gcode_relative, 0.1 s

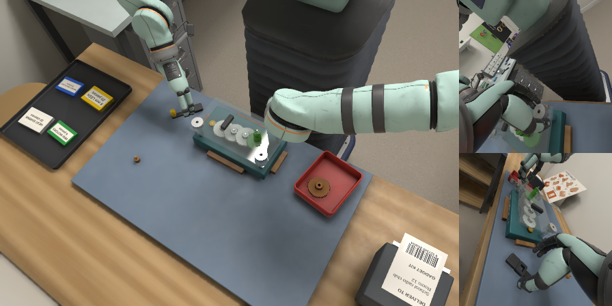R 376 -161 879, 0 0 -100, 62 79 0, 55, tips 12 6 105, 18 73 106, 3 73 105. L 353 90 921, 0 1 -100, 69 72 1, 30, tips 14 -17 104, 17 -61 105, 3 -59 105. Base. Camera 734 285 1558, -37 -34 -86, -55 83 -10

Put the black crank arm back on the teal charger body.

T1 G91 G1 X0.0 Y0.0 Z0.0 A0.0 B0.0 C0.0 S55.2
T2 G91 G1 X0.2 Y0.4 Z-0.4 A0.2 B-0.2 C11.8 S30.8
